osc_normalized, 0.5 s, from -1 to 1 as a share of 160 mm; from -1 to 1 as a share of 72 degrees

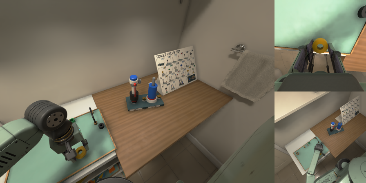R 505 72 865, 0 0 -100, 11 -99 0, 44. Base. Camera 228 -44 1341, 65 -40 -64, -52 -85 0

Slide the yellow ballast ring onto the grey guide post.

[0.112, -0.637, 0.266, 0.000, 0.000, 0.000, 0.34, 0.000, 0.000, 0.000]
